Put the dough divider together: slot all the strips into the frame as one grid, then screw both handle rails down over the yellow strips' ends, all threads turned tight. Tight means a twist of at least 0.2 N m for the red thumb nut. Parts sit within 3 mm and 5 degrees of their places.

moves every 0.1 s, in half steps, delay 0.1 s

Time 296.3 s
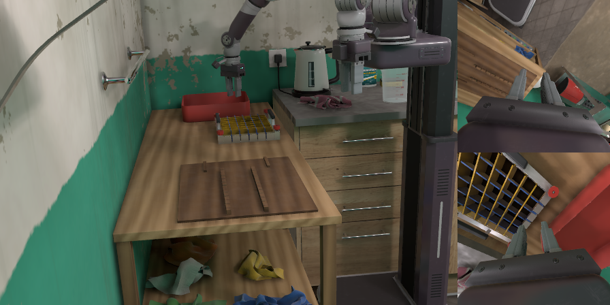C517 R501613799501600500420500560032e543507774 L572573590501600500546499411032e597455618

R526498501500464500500 L430536576501494502500
R524498502500464500500 L436536582501494504500
R524500502500464500500 L443534589501492504500
R526500501500462500500 L451534594501492502500
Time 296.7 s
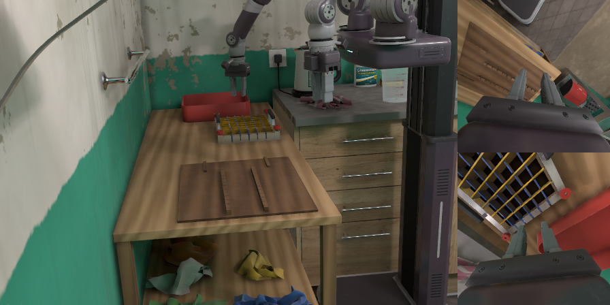C517 R507613800501600500405501533032e545503775 L555582609501600499551499414032e581461624

R524498502500462500500 L459534598501494502500
R526498501500464500500 L471536602503494503500
R524498502500464500500 L478534604503492503500
R525498499500464500500 L487534605503492501500
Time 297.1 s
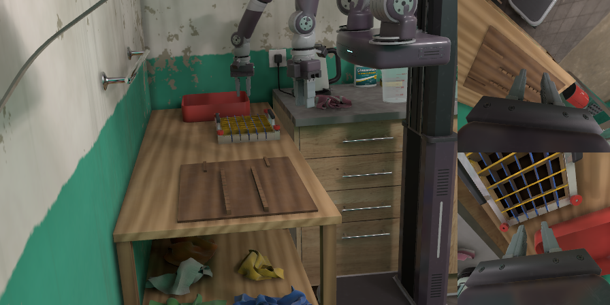C517 R511613800500600501400500508032e546501776 L548589628501600499555499416032e574465632

R525500499500462500500 L495534606503494501500
R526498501500462500500 L502534607501494502500
R524498502500464500500 L507534608501494502500
R526498501499464498500 L507532608503494501500
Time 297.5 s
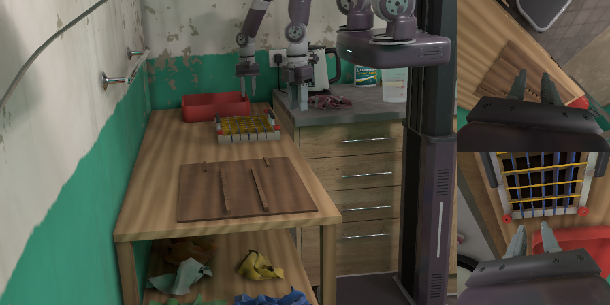C517 R516613801500600500403500477032e549499778 L547597654501600498559498419032e567473652

R525500499499462498500 L505530609504494501500
R523500500500464500500 L499526609503494501500
R523498500500464500500 L494524608503494501500
R525498499500462500500 L490522610503494501500
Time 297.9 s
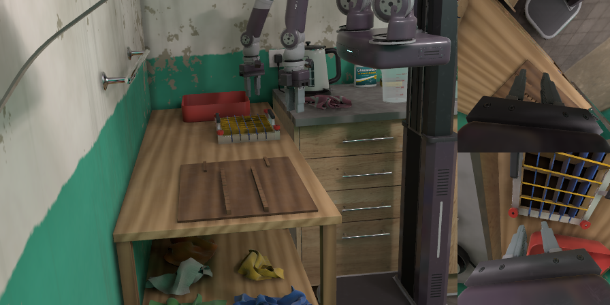C517 R521614801500600500413500451032e551497779 L546604678501600498563498422032e566480669

R525498499500464500500 L487520611
R525498499500464500500 L487520611503496501500
R524500502500462500500 L485518612
R525502499500462500500 L484518610504496501500
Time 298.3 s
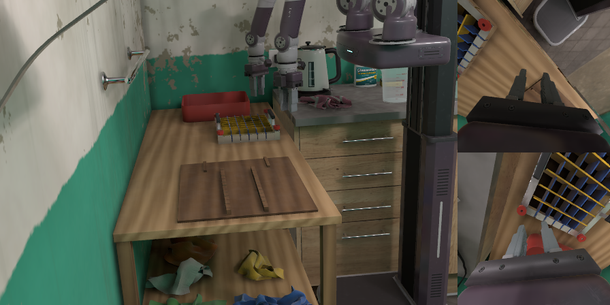C517 R526614801500600500430500429032e553496780 L543608702500600498565499424032e567488683

R525504499502464499500 L484518610504496501500
R523506500502464499500 L483518608503496501500
R523512500500466500500 L484520603
R522520501500468500500 L486536586503498501500
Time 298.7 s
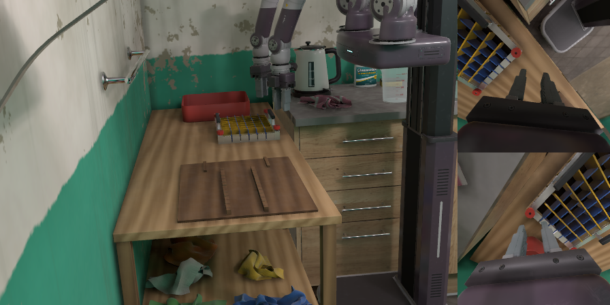C517 R531616802500600500452500413032e554496782 L540613725500600499567499426032e568499695

R519526500500474500500 L492546560503498501500
R512526498500484500500 L496542531
R508522497500492500500 L498528511
R503512497 L500514500
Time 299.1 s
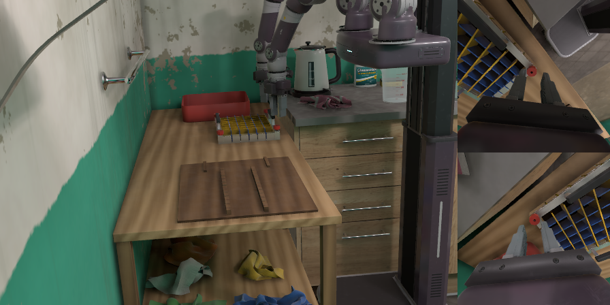C517 R533622802500600500464500407032e554501783 L538622733500600499568499426032e568510699

R503502497
hold
hold
hold
hold
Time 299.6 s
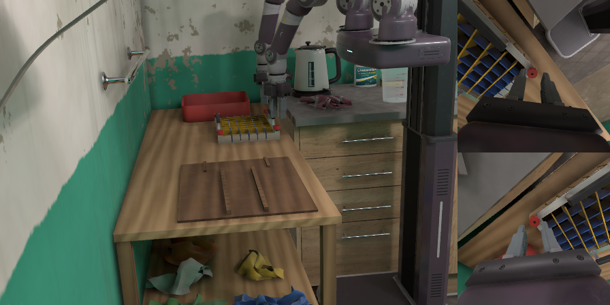C517 R533622802500600500464500407032e554501783 L538622733500600500568500426032e568511699

L501498496
hold
hold
L501500497
R503508497 L499508496
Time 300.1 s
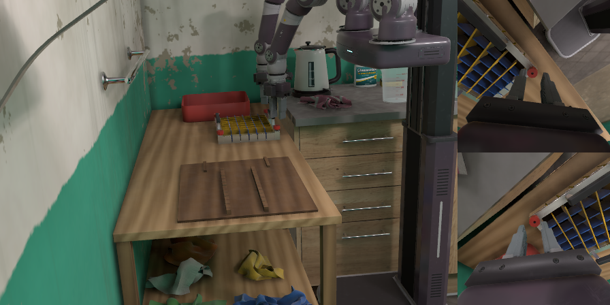C517 R533622802500600500464500407032e554501783 L538622733500600500568500426032e568511699

R502520495502500499500 L495520493
R502530495 L493530492
R502534495 L494536494
R503530497 L497532497
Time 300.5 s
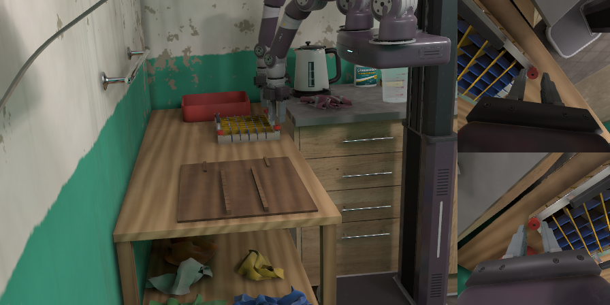C517 R534628801501600500464501407032e553507784 L536628732500600500568500426032e566517699

R504520499500494500500 L499522498
R504510499500460500500 L501510497500494500500
R501500497500422500500 L504502499500488500500
R501498497500404500500 L504498499501486502500
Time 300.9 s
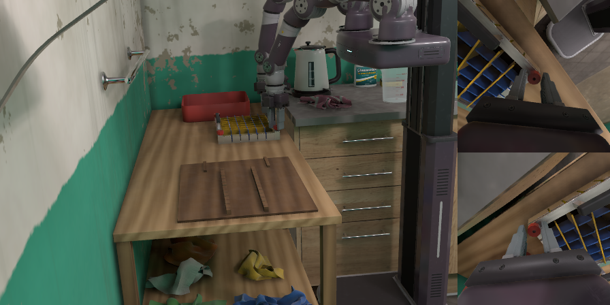C517 R534632801501600500476501403032e553510784 L536632732500600500569499427032e566520699

R502496499500400500500 L501498497501486502500
R504498499500400500500 L501498497500486500500
R503498497500402500500 L501498497500486500500
R503498497500402500500 L504498499500486500500
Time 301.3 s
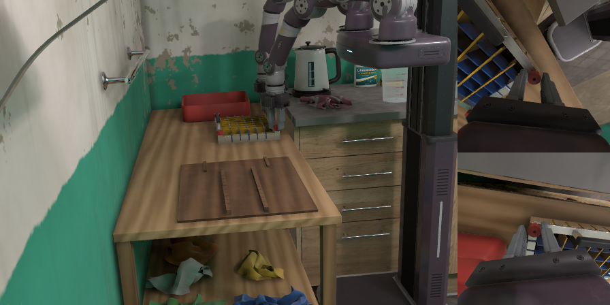C517 R534632801501600500555500416032e552510784 L536632732500600500577500436032e566520699

R502496499500414500481 L504498499502494499481
R502496499500484500500 L501498497502536499500
R501498497500562500500 L501498497500580500500
R500498500500600500500 L501498497500602500500
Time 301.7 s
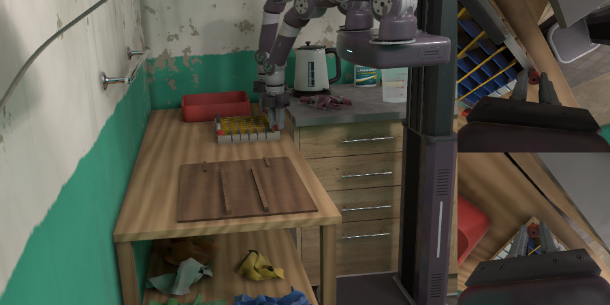C517 R534632801501600500578500437025e553510784 L536632732500600500567500426025e566520699

R500498500501606502500 L501498497500606500500
R500498500503608501500 L501498497500606500500
R500498500502606499500 L501498497500606500500
R500498500501606502500 L501498497500606500500
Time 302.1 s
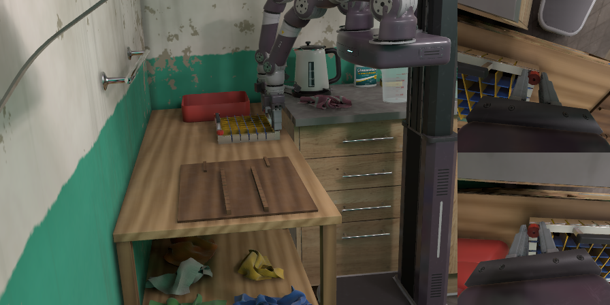C517 R534632801501600500511500401025e553510784 L536632732500600500495500400025e566520699

R500498500501606502500 L501498497502606499500
R500498500503608501500 L501498497502608499500
R500498500503608501500 L501498497500606500500
R500498500503604501500 L501498497500604500500
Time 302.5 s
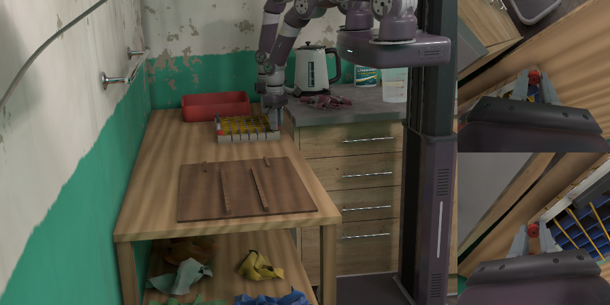C517 R534632801501600500445500417025e553510784 L536632732500600500432500427025e566520699

R500498500502604499500 L501498496500606500500
R501498502502606499500 L501498496500608500500
R501498502503606501500 L501498496500606500500
R501498502503606501500 L501498496500606500500
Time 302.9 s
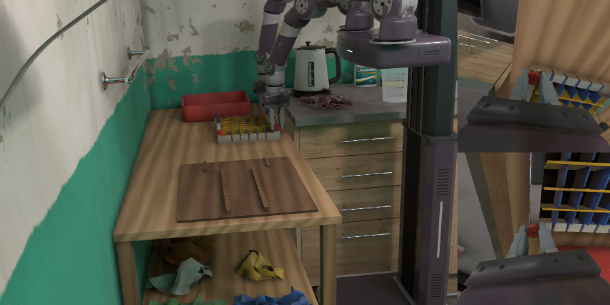C517 R534632801501600500401501490025e553510784 L536632732500600500400500506025e566520699

R501498502502606499500 L501498496500606500500
R503498501503606501500 L501498496500606500500
R503498501503608501500 L501498496500608500500
R503498501502606499500 L501498496500606500500
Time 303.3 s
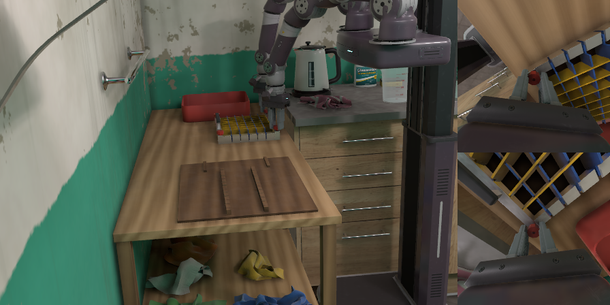C517 R534632801501600500423500564025e553510783 L536632732500600500434500575025e566520699

R503498501502606499500 L501498496500606500500
R503498501503606501500 L501498496500606500500
R503498501503606501500 L501498496500606500500
R502498499502604499500 L501498497500606500500
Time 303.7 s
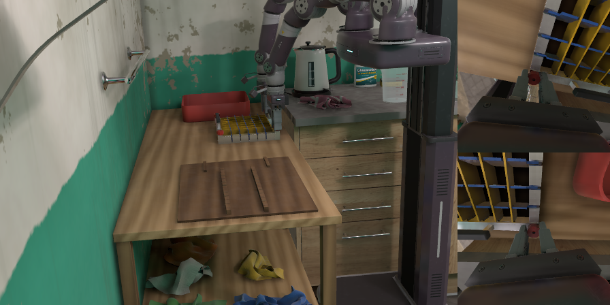C517 R534632801501600500482500598025e553510783 L536632732500600500497500600025e566520699

R502498499502598499500 L501498497500598500500
R502498499502564499500 L501498497500562500500
L501498497500524500500
hold
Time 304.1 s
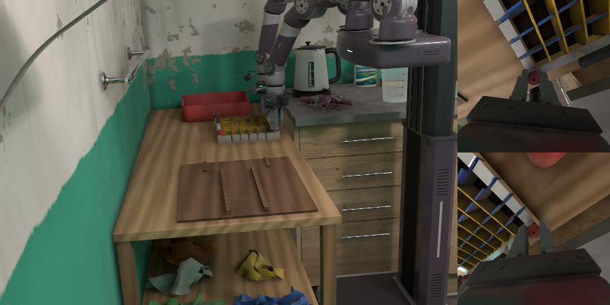C517 R534632801501600500545500589025e553510783 L536632732500600500559500581025e566520699

hold
R502498499502454499510 L501498497500452500510
R502498499502406499507 L501498497500406500507
R504498499500388500500 L501498497500390500500
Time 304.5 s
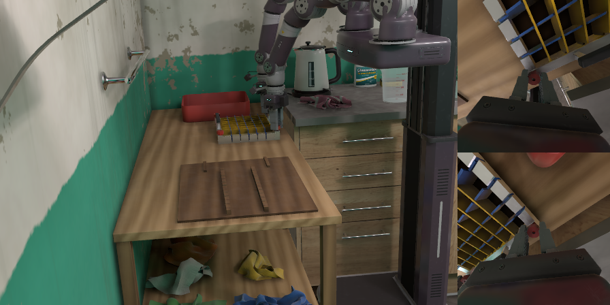C517 R533632801501600500525500597035e553510783 L536632732500600500540500592035e566520699

R504498499500390500500 L501498497500390500500
R504498499500388500500 L502496499500386500500
R503498497500386500500 L502496499498386501500
R501496497500386500500 L502498499498388501500
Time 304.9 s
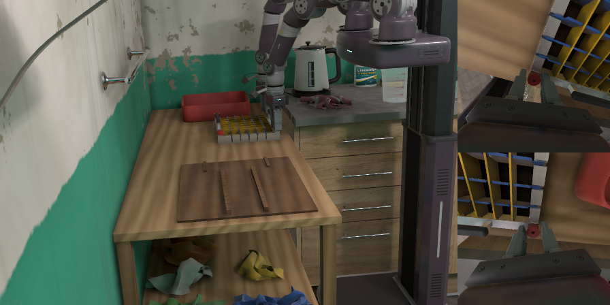C517 R534632801501600500454500589032e553510783 L536632732500600500469500595032e566520699

R502496499500390500500 L503500497500390500500
R502498499500388500500 L503498497501386502500
R501498497500388500500 L501498497500386500500
R501498497500388500500 L502498499500388500500
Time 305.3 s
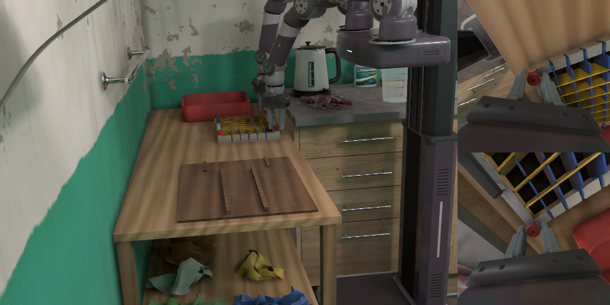C517 R534632801500600500401500515032e553510783 L536632732500600500405500530032e566520699

R502498499500388500500 L502498499500388500500
R502498499499388498500 L504498499500388500500
R503496497499388498500 L503498497500388500500
R503498497500388500500 L501498497500388500500
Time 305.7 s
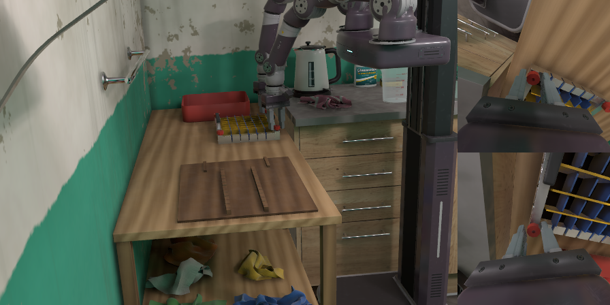C517 R533632801501600500422501437032e553510783 L536632732500600500413500450032e566520699

R504498499500386500500 L501498497500388500500
R502498499500386500500 L502498499500388500500
R501498497500390500500 L502498499498388501500
R501498497500388500500 L502498499498386501500
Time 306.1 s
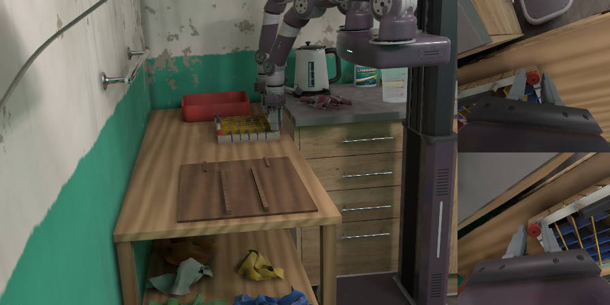C517 R534632801501600500495500400032e553510784 L536632732500600500479500402032e566520699

R502496499500388500500 L503498497500388500500
R502496499500386500500 L503498497501388502500
R503498497500388500500 L501498497501390502500
R503498497500386500500 L502498499500386500500
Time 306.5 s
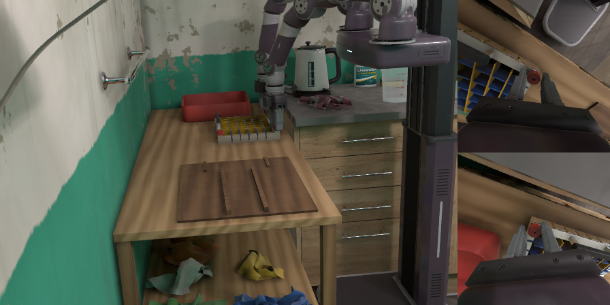C517 R534632801501600500571500429032e553510784 L536632732500600500558500419032e566520699

R502498499500388500500 L502498499500386500500
R502498499500388500500 L503498497500388500500
R501498497500388500500 L503498497501388502500
R501496497500390500500 L501498497501388502500
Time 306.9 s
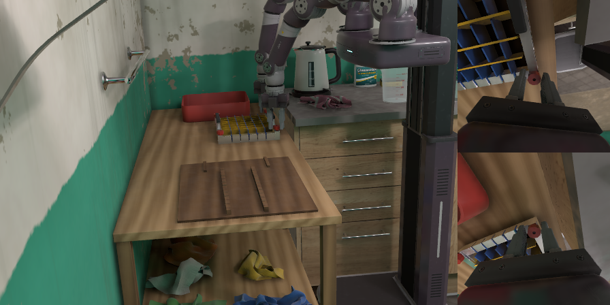C517 R534632801501600500600499496032e553510784 L536632732500600500598500480032e566520699

R502496499500404500481 L502498499500404500481
R502498499500480500500 L502498499500480500500
R504498499501564502500 L502498499500564500500
R503498497501604502500 L502498499500606500500
